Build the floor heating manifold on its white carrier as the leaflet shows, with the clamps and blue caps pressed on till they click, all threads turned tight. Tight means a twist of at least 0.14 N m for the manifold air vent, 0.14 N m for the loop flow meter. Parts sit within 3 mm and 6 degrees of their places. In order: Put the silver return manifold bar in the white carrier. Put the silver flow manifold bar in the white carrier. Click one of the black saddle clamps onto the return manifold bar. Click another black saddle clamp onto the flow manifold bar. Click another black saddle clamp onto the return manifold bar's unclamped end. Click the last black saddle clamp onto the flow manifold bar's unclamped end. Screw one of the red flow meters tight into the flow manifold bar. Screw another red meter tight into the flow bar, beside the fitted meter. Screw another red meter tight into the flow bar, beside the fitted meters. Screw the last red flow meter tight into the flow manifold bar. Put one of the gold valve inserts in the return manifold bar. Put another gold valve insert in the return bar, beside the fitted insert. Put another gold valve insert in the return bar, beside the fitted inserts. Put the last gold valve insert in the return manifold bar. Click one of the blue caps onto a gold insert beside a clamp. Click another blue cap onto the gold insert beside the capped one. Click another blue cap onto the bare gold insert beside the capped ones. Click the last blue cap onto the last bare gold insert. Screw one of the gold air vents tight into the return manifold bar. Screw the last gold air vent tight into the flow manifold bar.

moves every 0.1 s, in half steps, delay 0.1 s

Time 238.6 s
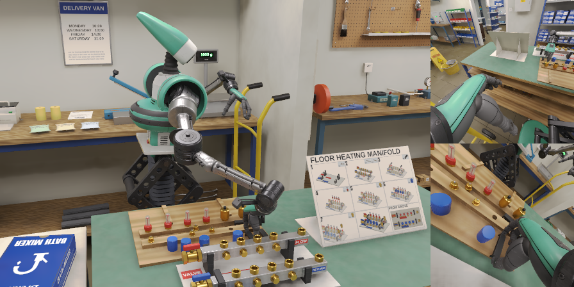C518 R529671541500600499471500596036t515512624i515582625m506544569r490540561l479540556e477604566 L523614715474584453415503553096t515512623i521394624m504394625r487393622l472396602e460617799

R500496500m500500497r500500497l500500498
R499482498500502500500e493492497
R498464497500506500500m500500497r500501497l500501498e485488496
R492446491500522500500e472490494
R483438485500540500500
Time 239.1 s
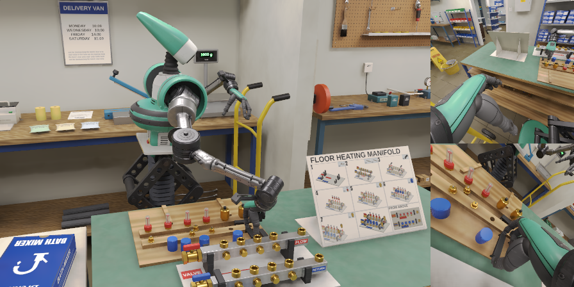C518 R529665540500600499477501597036t515512624i515582625m506544565r490541557l479540553e474603565 L523614715473584453415503553096t515512623i521394624m504394625r487393622l472396602e461618799

R476438475500558500500m500501498r499501499l500501498
R469444468500572500500
R467454464500582500500
R466462463500584500500t500515499r500502499
R468468463502584499500e435518517
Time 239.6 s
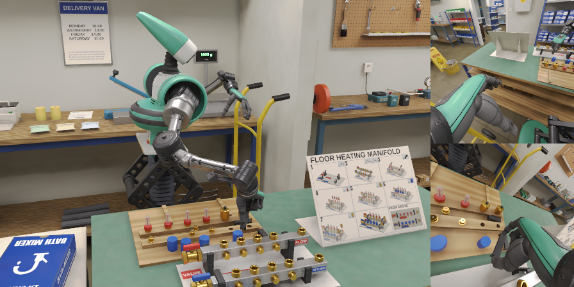C518 R521651532500600499540501592037t515512624i515582625m506545563r490542556l478541551e459607567 L523614715473584453415503553096t515512623i521394624m504394625r487393622l472396602e460617799

R468472463502584499500
R467476464500584500500
R467478464500584500500
R467482464500584500500
R467484464500582500500e458534538
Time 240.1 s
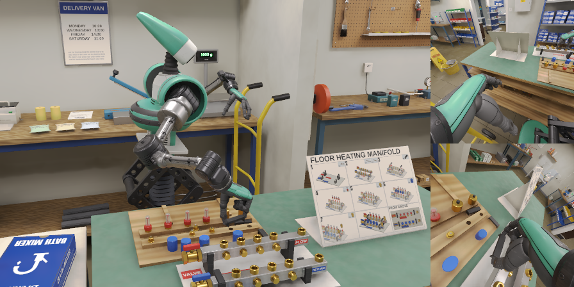C518 R513645522500600499592500539037t515511624i515582625m506545563r490543556l478541551e443612574 L523614715474584453415503553096t515512623i521394624m504394625r487393622l472396602e461618799

R467486464500582500500e463534539
R468488463500582500500e467528537
R468492463500584500500
R470494465500584500500
R470498465500584500500
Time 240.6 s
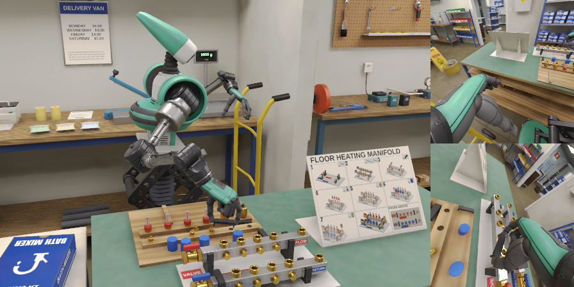C518 R505642513500600500596500473037t515511624i515582625m506545563r490543556l478541551e436618581 L523614715474584453415503553096t515512623i521394624m504394625r487393622l472396602e460617799

R470500465498582501500
R470504465498582501500
R471510467500580500500
R473516470500570500500
R478522474501558502500
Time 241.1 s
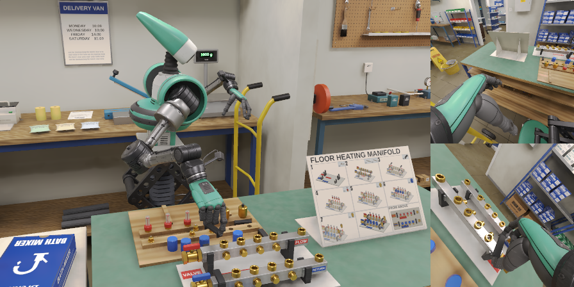C518 R497643503501600499549499413037t515511624i515582625m506545563r490543556l478541551e432622586 L523614715474584453415503553096t515512623i521394624m504394625r487393622l472396602e460617799

R486526483501540502500t502516498i501485499
R493526493499524503500
R496520498
R499508498500504500500
R499502498
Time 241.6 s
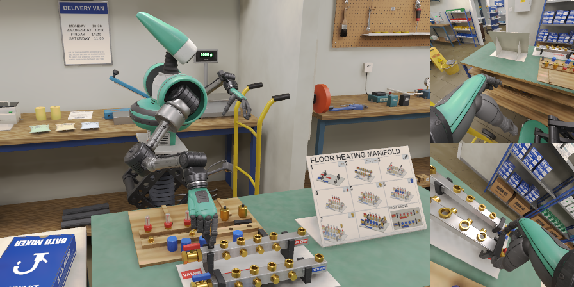C518 R494649501500600499529499404037t516512624i515583625m506545563r490543556l478541551e434624587 L523614715474584453415503553096t515512623i521394624m504394625r487393622l472396602e460617799

R500500500
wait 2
R499512498502500499500t501523496i502476496m500500501r500500501l500500501
R499526496503498498500t502533493i503467493
R499530496i504466492
R502526499t502534492i504465492m500500499r500500499
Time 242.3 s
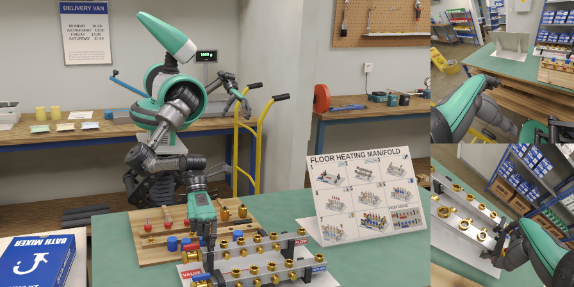C518 R494651500501600501530500404036t516512624i515582625m506545563r490543557l478541551e434624587 L523614715474584453415503553096t515512623i521394624m504394625r487393622l472396602e460617799

R500524500l501500499
R498524501
R498526501
R498532501
R500532500
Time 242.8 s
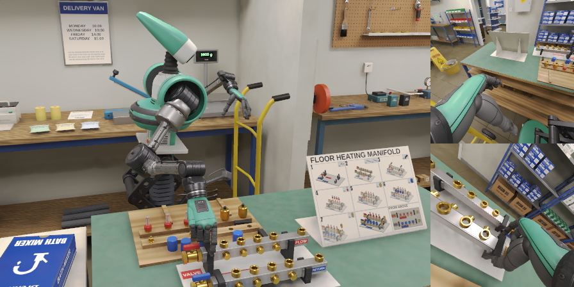C518 R494655500502600500530499405035t515513624i514582625m506545563r490543556l478541551e435626588 L523614716474584453415503553096t515512623i521394624m504394625r487393622l472396602e460617799

hold
hold
R497520499
R497510499
R497502499
R498496501
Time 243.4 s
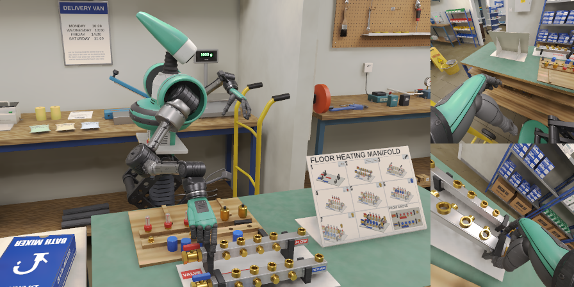C518 R495655500502600500530500405036t515513624i514582625m506545563r490543556l478541551e435626588 L523614715474584453415503553096t515512623i521394624m504394625r487393622l472396602e460617799

R498494501
R498494501
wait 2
R500496500t501518498i502482498
R500498500t499500500i500499500
R498500501t500499500i500501500
R499498503t500499500i500502500
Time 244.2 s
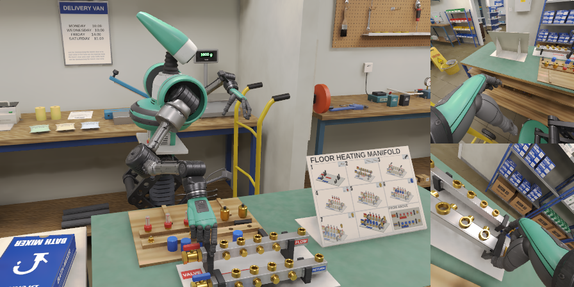C518 R494655500501600501530500405037t516511625i515582625m506545563r490543556l478541551e435625588 L523614715474584453415503553096t515512623i521394624m504394625r487393622l472396602e460617799

R498488501t500499500i500502500
R501474502t500498500i500502500
R506462513500494500500t500493500i500505500m500499504r500499504l500499501
R513458527499484498500t499495500i500503500m500499506l500498505
R524466554500466500500i500501500m500501507r500498507l500499504
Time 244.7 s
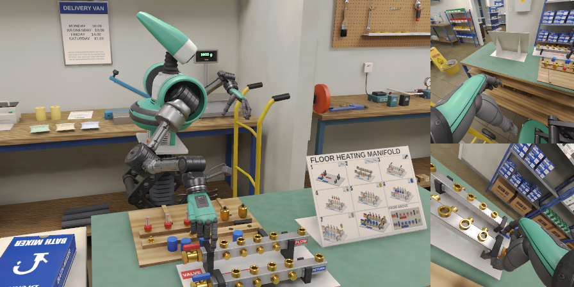C518 R495649502501600501533500406045t516506625i515588625m506544565r490542558l478541551e434624588 L523614715474584453415503553096t515512623i521394624m504394625r487393622l472396602e460617799

R536478579500450500500t499500500i500499500m500500506l501499506
R545492597500440500500t500501500m500500505r500500503
R551502605500434500500m500499504r500500502l501499504e472502526
R552510607500430500500r500500502l500500502
R550516608500430500500
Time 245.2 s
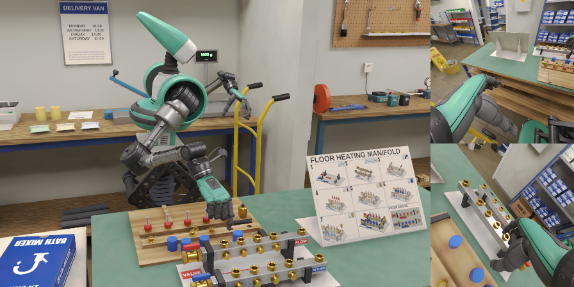C518 R506646524500600500573500432045t515505625i515588625m506544573r490541564l479539559e427625594 L523614715474584453415503553096t515512623i521394624m504394625r487393622l472396602e461618799

R550522608500432500500r500500502
R550526608500432500500
R549530607502434499500
R548532600502438499500
R542534585502446499500
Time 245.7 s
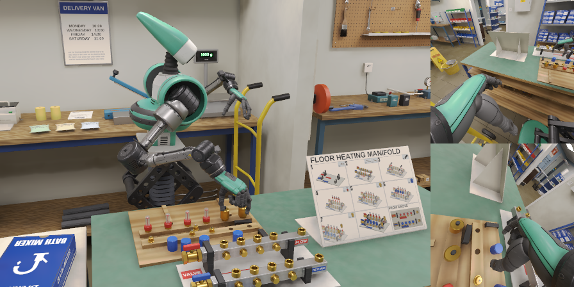C518 R518652552500600499599500485045t515506625i515588625m506543574r490541566l479539559e426626596 L523614715474584453415503553096t515512623i521394624m504394625r487393622l472396602e461618799

R534532569500456500500
R522528548501470502500
R513524527503482501500
R505516511502492499500
R502506503
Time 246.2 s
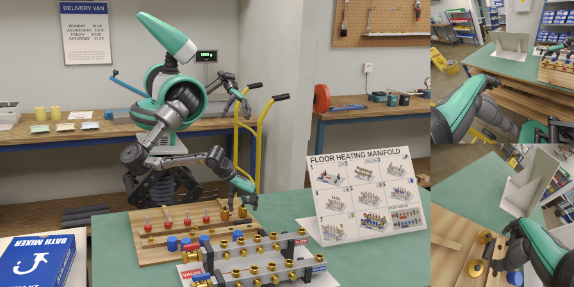C518 R525660565500600499599500515045t515506625i515588625m506543574r490541566l479539559e428627596 L523614715474584453415503553096t515512623i521394624m504394625r487393622l472396602e461618799

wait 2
R500500500
hold
R498502501
R497516499
R496530498
R498538497
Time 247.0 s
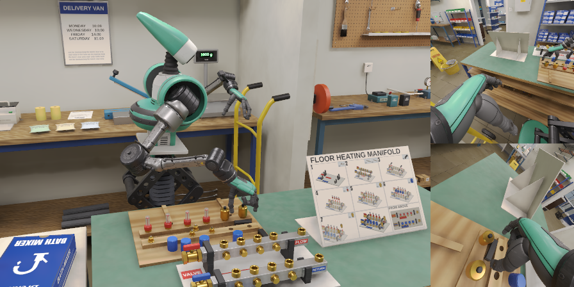C518 R524662565500600499599500515045t515506625i515588625m506543574r490541566l479539559e428628597 L523614715474584453415503553096t515512623i521394624m504394625r487393622l472396602e461618799

R499540498
R500534500
R498526501
R500514500
R500506500
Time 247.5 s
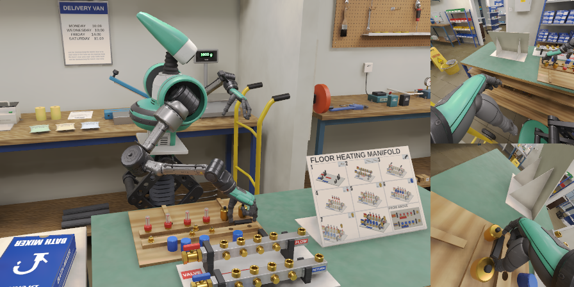C518 R524671565500600499599500515045t515506625i515588625m506543574r490541566l479539559e428630599 L523614715474584453415503553096t515512623i521394624m504394625r487393622l472396602e461618799

hold
hold
Rt500502500i500497500
Rt500504500i500495500
Ri500495500
Rt500504500i500495500
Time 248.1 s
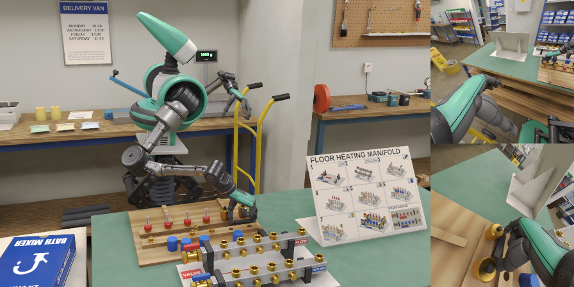C518 R524671565500600499599500515041t515508625i515585625m506543574r490541566l479539559e428630599 L523614715474584453415503553096t515512623i521394624m504394625r487393622l472396602e461618799

Rt500503500i500495500
Rt500499500i500499500
Rt500505500i501494500m500500499r500500499l500500499
Rt500512499i501489499m500500497r500500497l500500497
Rt501515499i502486499l501500497
Ri501487499m500500497r500500497
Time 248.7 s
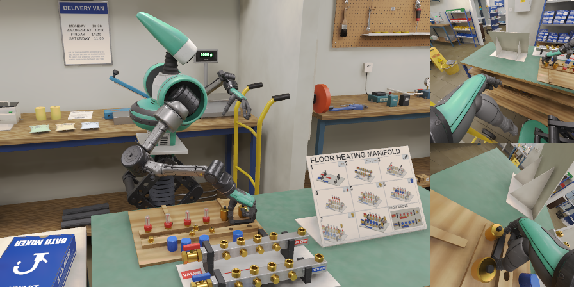C518 R524671565500600499599500515038t515510624i515581625m506543572r490541564l479539558e428630599 L523614715474584453415503553096t515512623i521394624m504394625r487393622l472396602e461618799

Rt501516498i501485498m500500497r500500497l501501498
Rm500500497l500500498
Rm500500497r500500497l500500498
R500496500t501515499m500500497r500500497l500500498
R500482500
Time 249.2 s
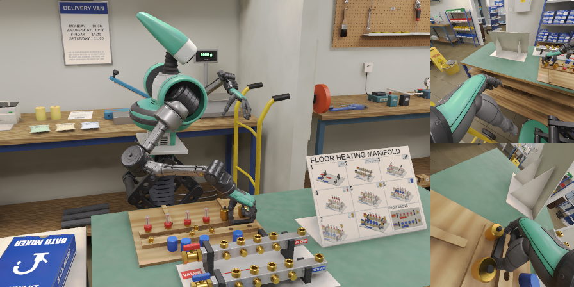C518 R524671565500600499599500515037t515510624i515581625m506544567r490540560l479539554e428630599 L523614715474584453415503553096t515512623i521394624m504394625r487393622l472396602e461618799

R501464497500502500500m500500497r500501497l500501498
R504446492500506500500
R511432483500510500500
R525430455500526500500m500501498r499501499l500501499
R538434427500542500500
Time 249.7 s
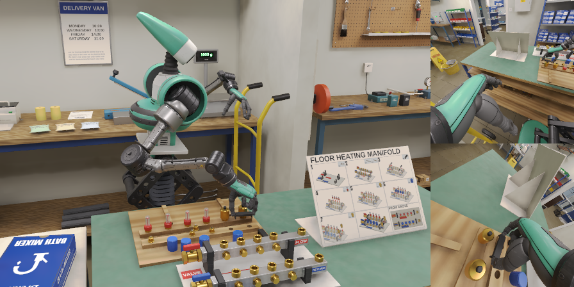C518 R526659562500600499600500509037t515510624i515581625m506544564r490541557l479541552e430627594 L523614715474584453415503553096t515512623i521394624m504394625r487393622l472396602e461618799

R549444407500552500500
R553454400500556500500m500501500r500501499
R556462396500560500500
R556468393498560501500
R558476392497562499500
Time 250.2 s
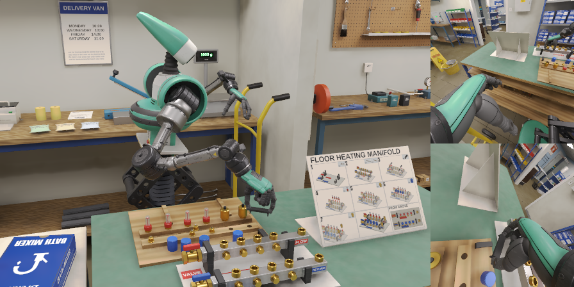C518 R539646538500600501592500461038t515510624i515581625m506545563r490543556l478541551e447624580 L523614715474584453415503553096t515512623i521394624m504394625r487393622l472396602e461618799

R558482392497562499500
R557490390497562499500
R557498390497562499500e589452460
R556512393497562499500
R553524400496558501500
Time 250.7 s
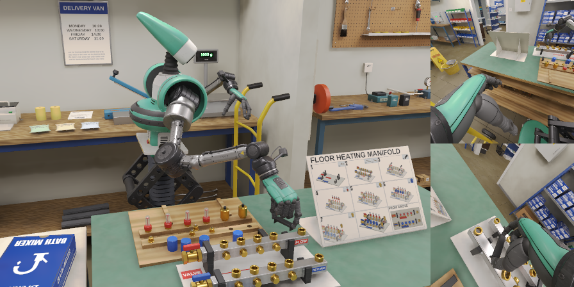C518 R554643510500600501559501419038t515510624i515581625m506545563r490543556l478541551e470613569 L523614715474584453415503553096t515512623i521394624m504394625r487393622l472396602e460617799

R542538419496548501500
R531546441496534501500
R516544466497520499500
R503534483
R499522496497502499500
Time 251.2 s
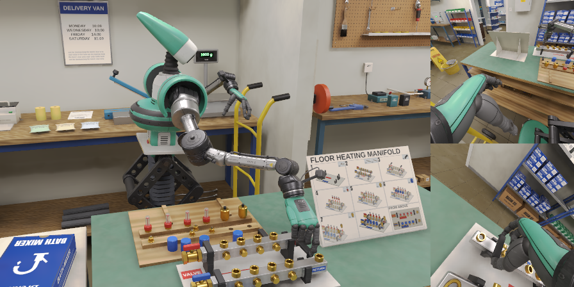C518 R562653494500600500530500405038t515510624i515581625m506545563r490543556l478541551e486605568 L523614715474584453415503553096t515512623i521394624m504394625r487393622l472396602e460617799

R499510498
hold
hold
R502514499501500497500t501520498i501482498
R502528496502502496500t502530495i503471494
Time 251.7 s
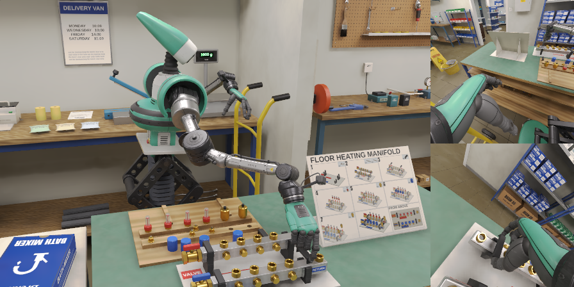C518 R562655493500600499530499404038t515510624i515581625m506545563r490543556l478541551e486606568 L523614715474584453415503553096t515512623i521394624m504394625r487393622l472396602e460617799

R502532496t503534493i504467492
R502524499t502535492i504466491
R500522500i504466491
R500522500
R497526499
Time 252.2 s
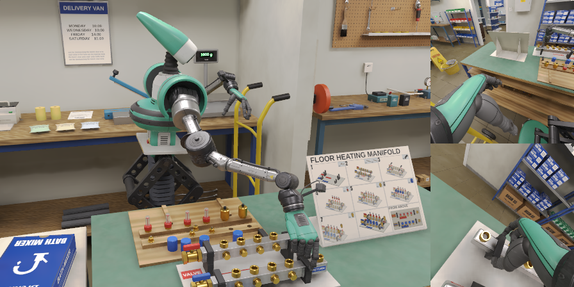C518 R563661493502600500529499404037t515511624i514580625m506545563r490543556l478541551e488607569 L523614715474584453415503553096t515512623i521394624m504394625r487393622l472396602e460617799

R497534499
R497534499
hold
hold
R497522499
R497510499e492496496
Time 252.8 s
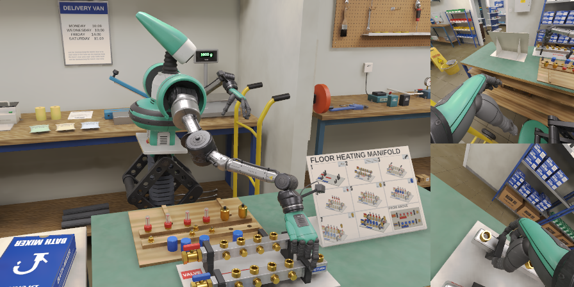C518 R563662493502600499529499404037t514511624i514580625m506545563r490543556l478541551e489607570 L523614716474584453415503553096t515512623i521394624m504394625r487393622l472396602e460617799

R499504498
R499496498
R498494501
hold
hold
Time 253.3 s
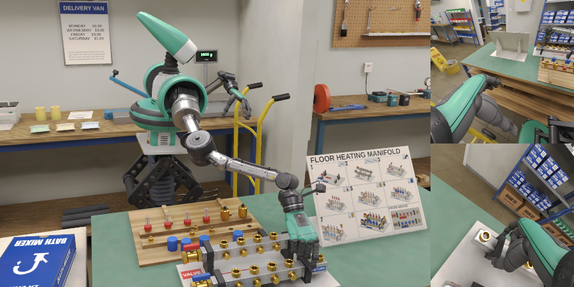C518 R563661493501600500529500404037t515511624i514580625m506545563r490543556l478541551e487606569 L523614715474584453415502553096t515512623i521394624m504394625r487393622l472396602e460617799

hold
R500498500t501518498i502482498
R500500500t499500500i500499500
Rt500499500i500501500
Rt500499500i500501500
R498488501t500499500i500501500
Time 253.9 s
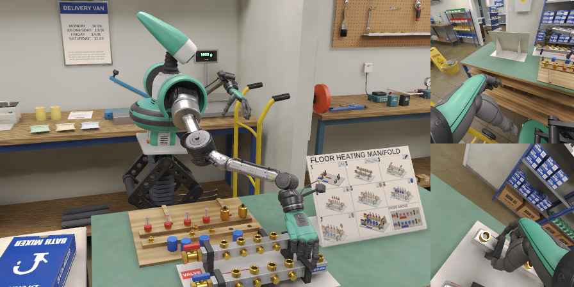C518 R563661493502600500529500404040t515509624i514582625m506545563r490543556l478541551e488606569 L523614715474584453415503553096t515512623i521394624m504394625r487393622l472396602e460617799

R498474504t500498500i500502500
R494464516t500495500i500507500m500499504r500500503l500499501
R487462535t500497500i500505500m500498507r500499504l501498505
R477462559i501503500m500498507r500498507
R467462580t500501500m500500506l500499503
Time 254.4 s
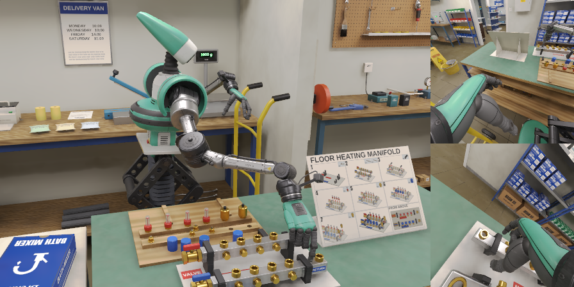C518 R560653499502600500529499404046t515505624i514588625m506543569r490541561l479539555e479609568 L523614715473584453415503553096t515512623i521394624m504394625r487393622l472396602e460617799

R458466595m500500505r500501503l500500502
R454472608499498503500r500500502l500500502e426538518
R453482613r500500502e430532520
R452492616r500499502l500500502e436530523
R454510612502500503500e441530527
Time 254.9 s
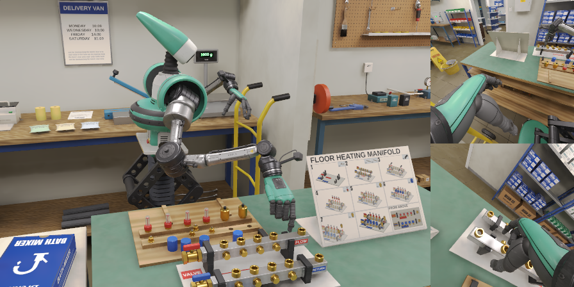C518 R548647526501600498529498404045t515506624i515588625m506543574r490541565l478539558e460619573 L523614715473584453415502553096t515512623i521394624m504394625r487393622l472396602e460617799

R457528605e448528530
R468546581l501500501e457524529
R477558556e468520524
R488554529e481512515
R494540513
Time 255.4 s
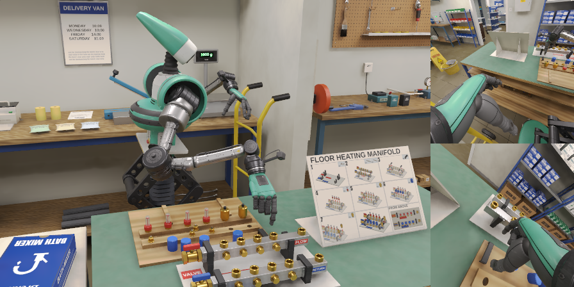C518 R541657545500600499529499404045t515506624i515588625m506543574r490541566l479539559e449625580 L523614715473584453415503553096t515512623i521394624m504394625r487393622l472396602e461618799

R499520506
R501508502
hold
R500500500
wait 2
R499514496
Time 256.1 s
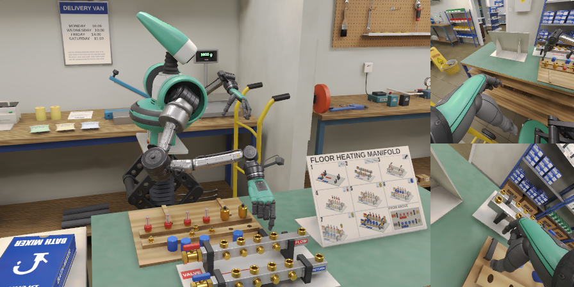C518 R541660545500600499529499404045t515506624i515588625m506543574r490541566l479539559e449625580 L523614715474584453415503553096t515512623i521394624m504394625r487393622l472396602e461618799

R500530493
R500540493
R501540494
R501536497
R499526498
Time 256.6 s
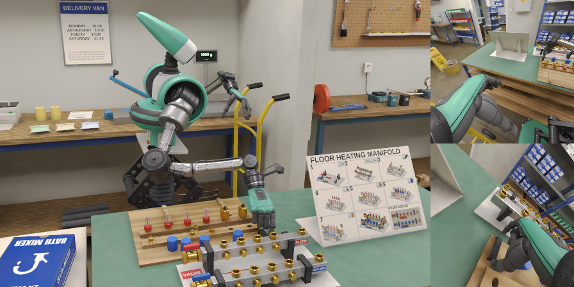C518 R541669544500600499529499404045t515506624i515588625m506543574r490541566l479539559e449627582 L523614715474584453415503553096t515512623i521394624m504394625r487393622l472396602e461618799

R498514501
hold
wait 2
Rt500505500i500495500
hold
Ri500495500
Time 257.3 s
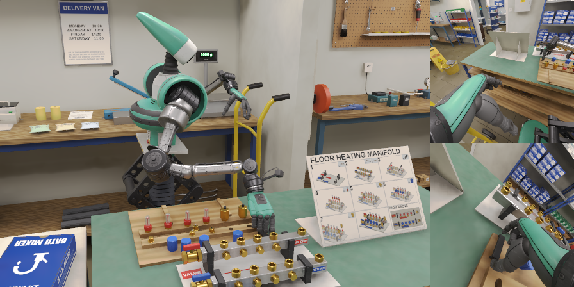C518 R541671544500600499529499404042t515508624i515586625m506543574r490541566l479539559e448627582 L523614715474584453415503553096t515512623i521394624m504394625r487393622l472396602e461618799

Rt500504500i500495500
Rt500501500i500498500
Rt501507500i501493500m500500499r500500499l500500499
Rt501513499i501488499m500500497r500500497l500500497
Rt501515499i501486499
Rt501516499i501485499m500500497r500500497l501500497
Ri501485498m500500497r500500497l501501498
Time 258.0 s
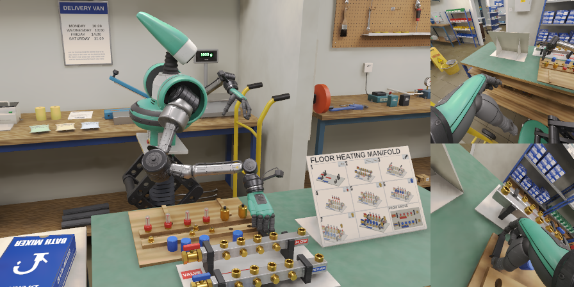C518 R541671544500600499529499404037t515511624i515582625m506543571r490540563l479539556e448627582 L523614715474584453415503553096t515512623i521394624m504394625r487393622l472396602e461618799

Rm500500497l501501498
R502500499m500500497r500500497l500500498
hold
Rm500500497r500501497l500500498
R500490500
